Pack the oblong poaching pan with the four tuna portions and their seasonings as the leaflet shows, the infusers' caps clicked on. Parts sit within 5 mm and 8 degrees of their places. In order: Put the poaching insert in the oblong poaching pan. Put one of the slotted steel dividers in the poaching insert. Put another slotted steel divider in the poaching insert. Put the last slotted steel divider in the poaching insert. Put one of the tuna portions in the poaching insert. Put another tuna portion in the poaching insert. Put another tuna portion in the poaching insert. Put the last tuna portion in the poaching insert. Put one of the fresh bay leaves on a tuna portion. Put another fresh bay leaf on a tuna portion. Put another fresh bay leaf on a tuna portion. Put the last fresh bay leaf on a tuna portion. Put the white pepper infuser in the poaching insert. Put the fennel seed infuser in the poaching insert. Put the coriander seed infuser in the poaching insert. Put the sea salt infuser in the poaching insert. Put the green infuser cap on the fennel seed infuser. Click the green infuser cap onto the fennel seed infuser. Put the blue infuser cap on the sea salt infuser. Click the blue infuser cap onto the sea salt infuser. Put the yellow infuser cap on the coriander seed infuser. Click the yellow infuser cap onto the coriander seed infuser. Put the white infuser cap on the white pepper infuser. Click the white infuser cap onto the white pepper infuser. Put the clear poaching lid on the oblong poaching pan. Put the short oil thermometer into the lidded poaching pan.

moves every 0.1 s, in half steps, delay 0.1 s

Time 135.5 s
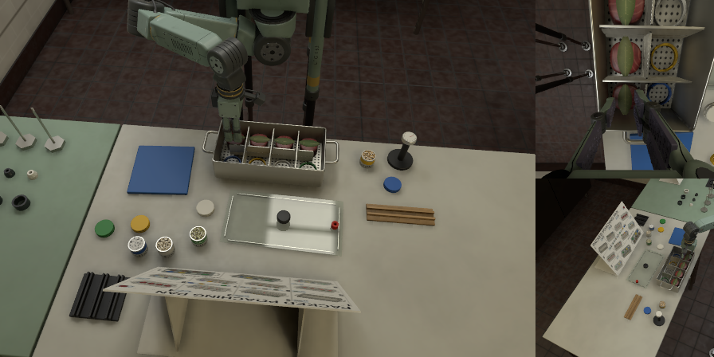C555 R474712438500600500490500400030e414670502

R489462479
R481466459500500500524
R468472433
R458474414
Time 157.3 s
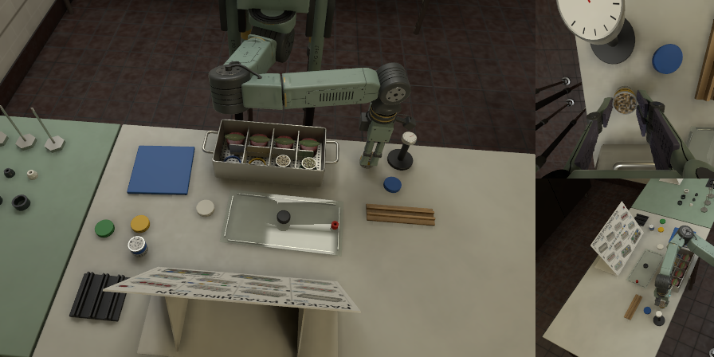C555 R565719424499600500490500400038e476667428

R498432500500492500500
R496416501500486500500
R492410500500484500500
R487418501500484500500
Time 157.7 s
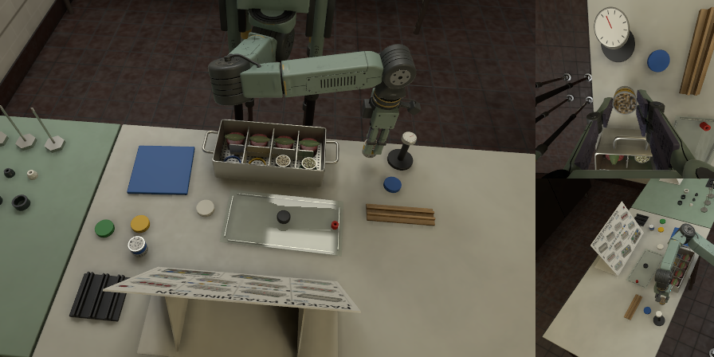C555 R565703424500600500499500400038e476660431

R479436501500486500500
R471454501500488500500
R457472500500490500500
R444484501500490500500
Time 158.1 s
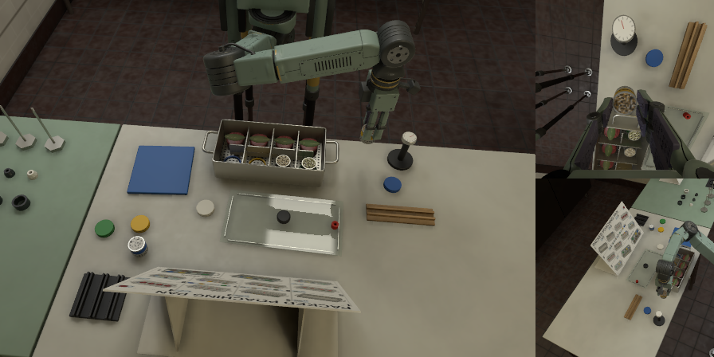C555 R559693424500600500508500400038e472658433

R440490502500490500500
R446494502500490500500
R463496502
R475498500501496502500
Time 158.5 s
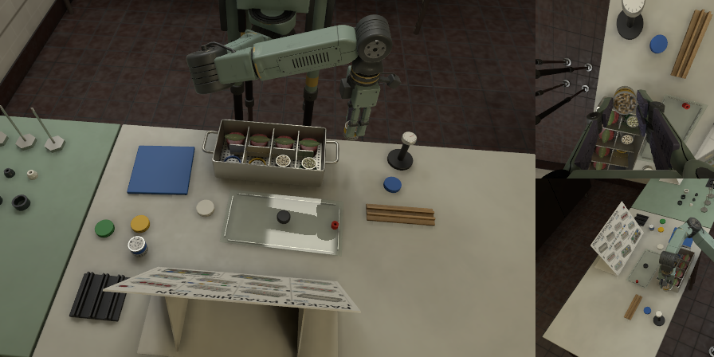C555 R548691425501600500514499401038e463660436

hold
hold
hold
R500500500 B501498495
B502494483
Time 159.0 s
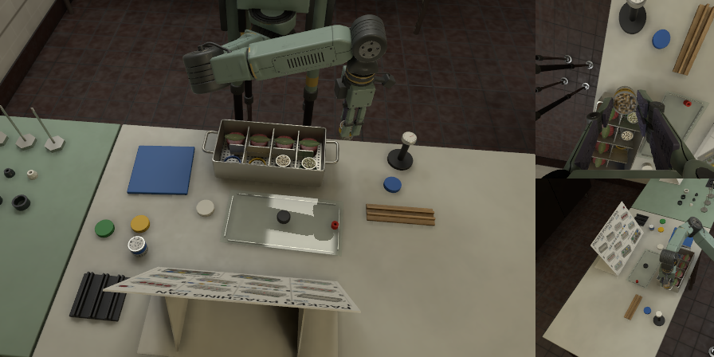C555 R547691425500600500515500401038e462660436

B503489466
B504484450
B505480440
B505478434
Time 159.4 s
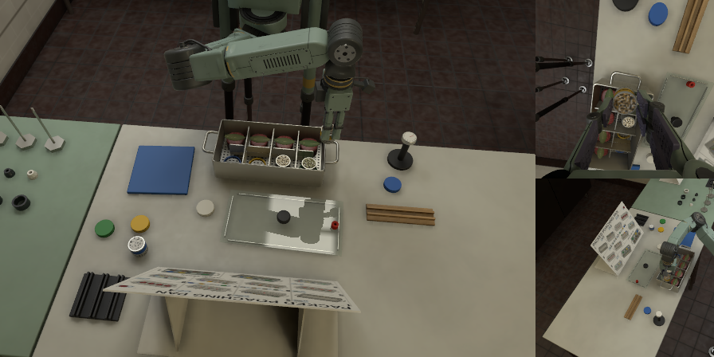C555 R527691421499600500504500400038e440660442

B504480437
B504483445
B503488460
B502493478
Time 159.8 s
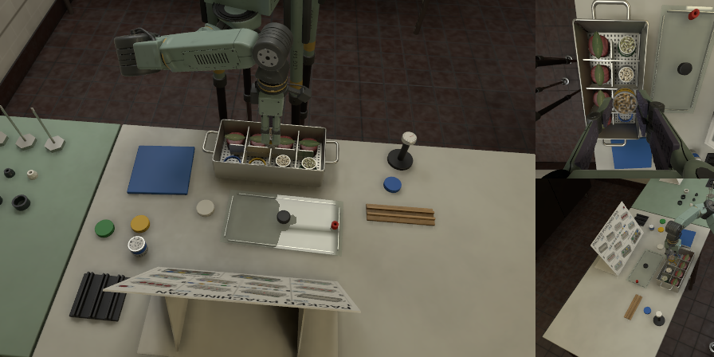C555 R493691419500600500487500401038e413660454

hold
hold
hold
hold
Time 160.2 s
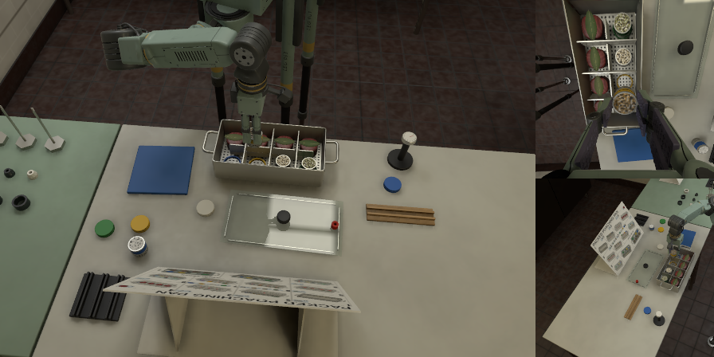C555 R489691419500600500485500401038e412660454

hold
hold
R500498500
R500486500
R500474500500498500500
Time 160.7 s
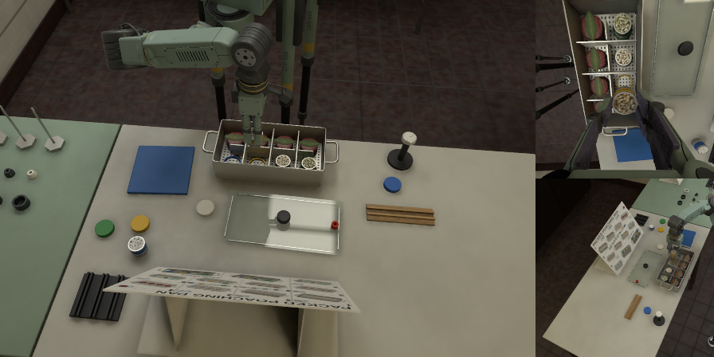C555 R489691419500600500485500401038e412660455

R502478500
R504492502500498500500
R504516502500498500500
R502534500500496500500
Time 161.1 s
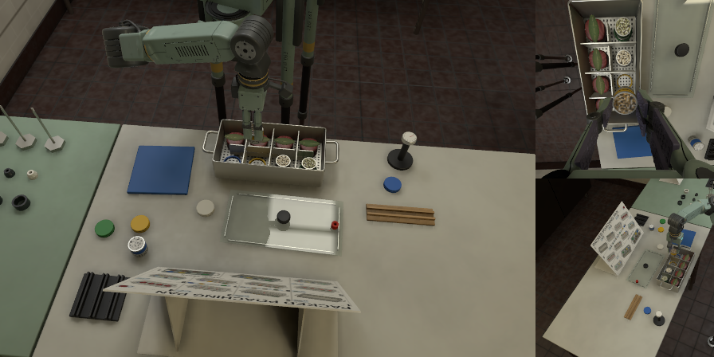C555 R489688419500600500486500401038e413659454

R500544500
R500542500500496500500
R500530500
R500520500
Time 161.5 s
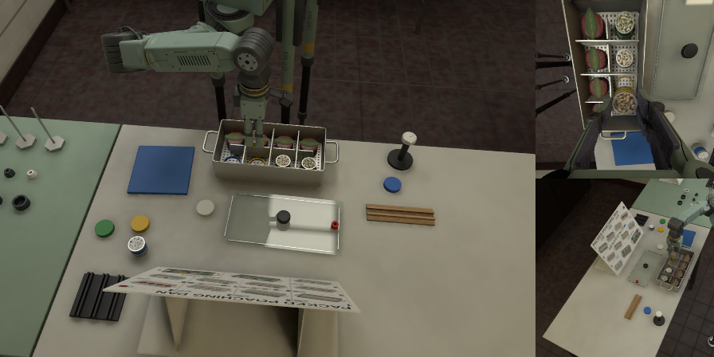C555 R490696419500600500489500401038e411663454

hold
hold
hold
R500500500
hold
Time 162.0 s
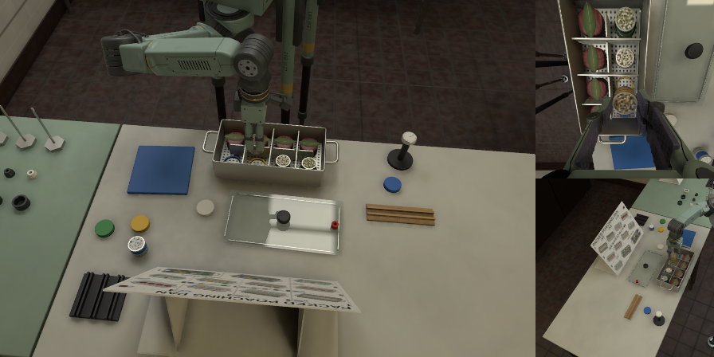C555 R490698419500600500489500401038e411663454

hold
hold
hold
R502500500
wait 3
R500518500
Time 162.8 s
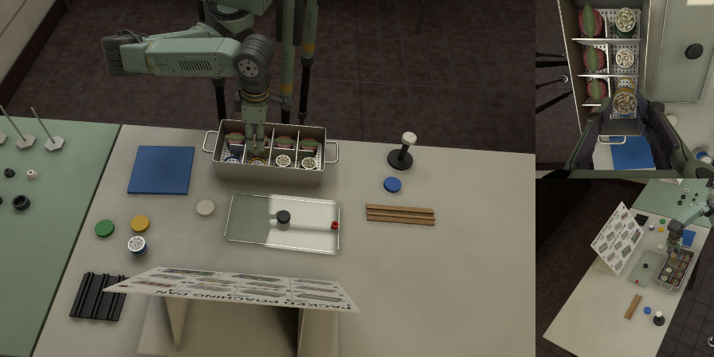C555 R490698419500600500489500401038e411663453

R500538498
R500554498
R500560500
R500558500
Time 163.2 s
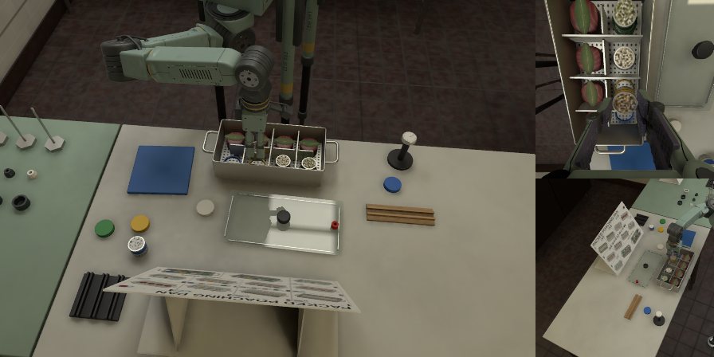C555 R490708418500600500489500401038e409668453

R500552500
R500538500
R500522500
R500510500
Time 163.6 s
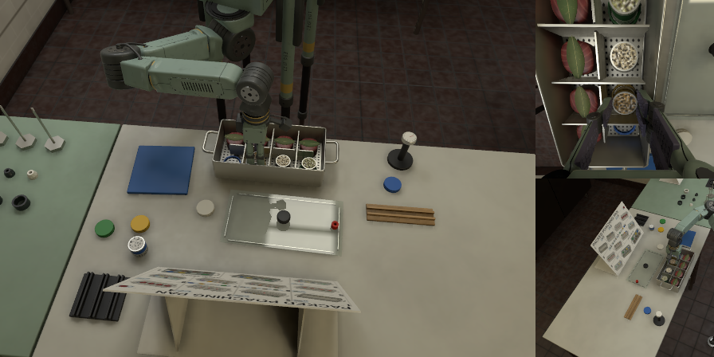C555 R490716418500600500489500401038e408672452

hold
hold
hold
R500500500500500500503
hold
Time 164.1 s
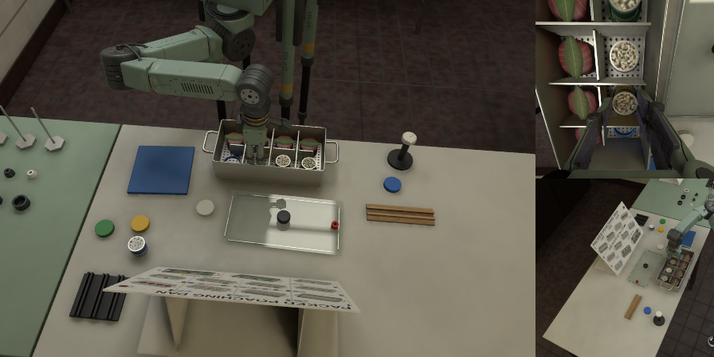C555 R490717418500600500489500401038e408672452

R500488500
R500470500
R500456500
R500452500
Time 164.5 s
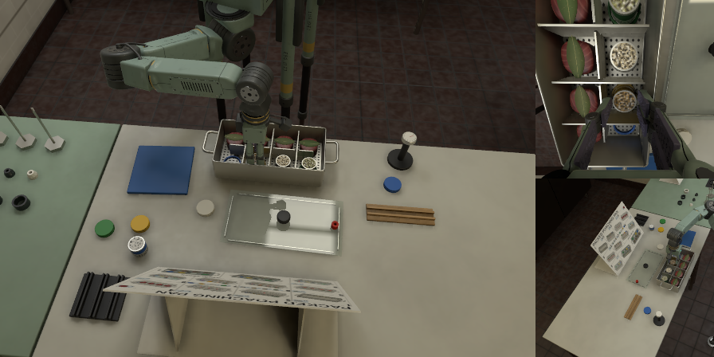C555 R490713418500600500489500401041e409669453

R489456491
R472464476
R451470457500500500513e485486521
R432472441e482476531
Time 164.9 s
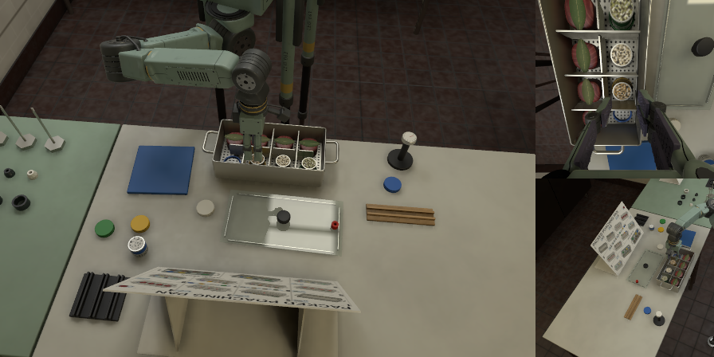C555 R486704415500600500489500401041e408666455

R417476430e482484527
R413482426e485500517
R415490426
R412496424
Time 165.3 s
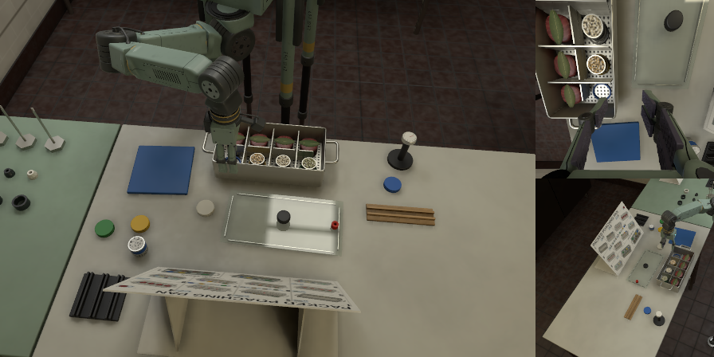C555 R470700401500600501489501401054e405665459

R412500424
R413508426e502496500
R410512424498498500500e506486500
R412516424
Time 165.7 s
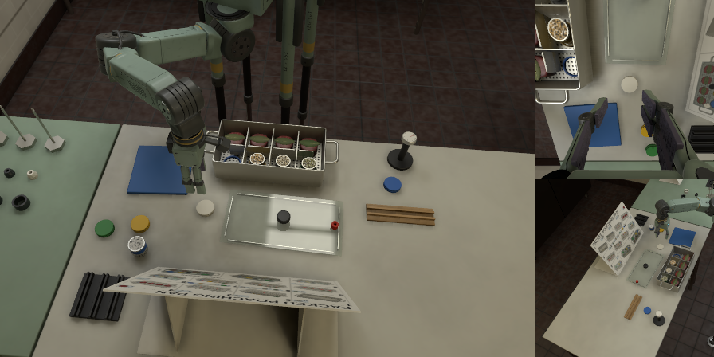C555 R452700386500600501489501401054e405665458

R415520426
R417528426
R421532429
R425536433
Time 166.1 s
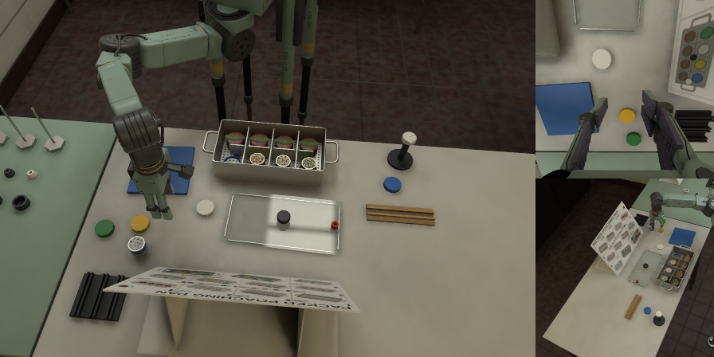C555 R434704371501600501490501401054e409668453

R436536442
R451534455
R468528470
R483522481
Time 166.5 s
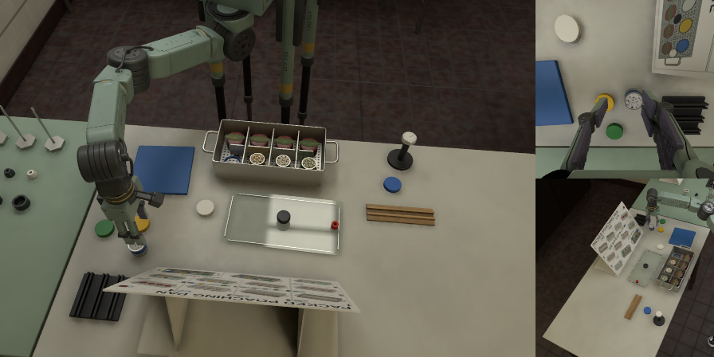C555 R422711361501600501490501401054e414672447

R491514491
hold
R500502500
hold
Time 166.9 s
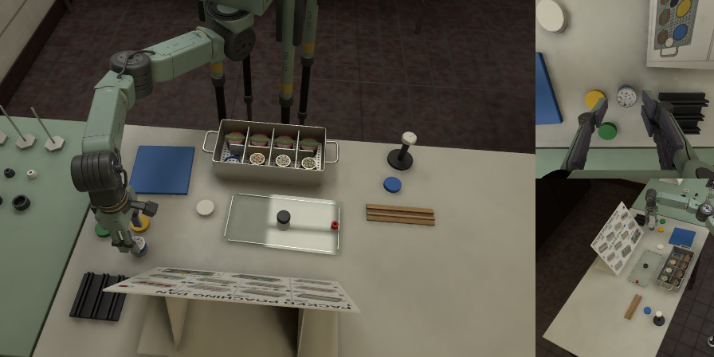C555 R420713359500600500490500401054e414673447

hold
hold
R500512496
R498522494
R498530494
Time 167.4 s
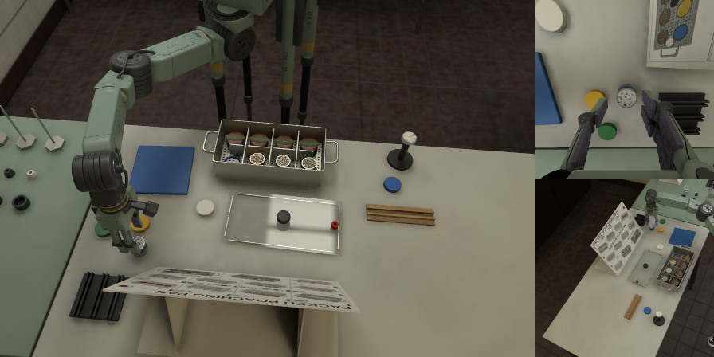C555 R420715358500600500490500401054e414674446

R500526496
R500520498
R500514500
hold
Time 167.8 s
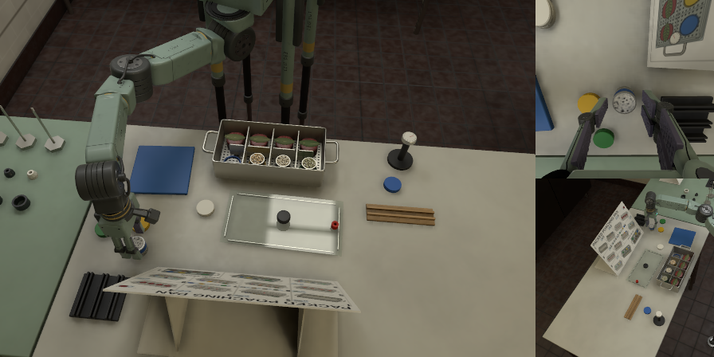C555 R420720358500600500490500401054e413676446

hold
hold
R500500500500500500482
R500500500
hold
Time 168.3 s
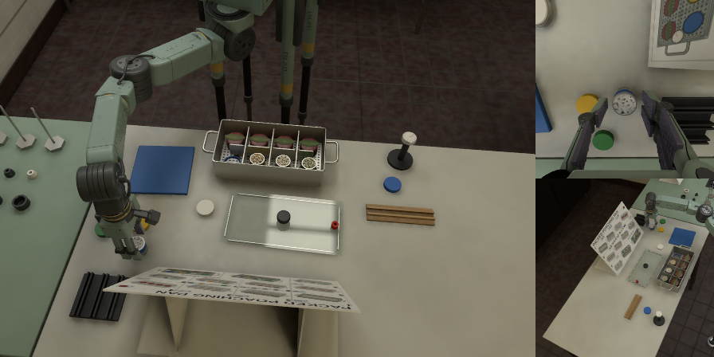C555 R420721358500600500490500401053e413676446

hold
hold
hold
hold
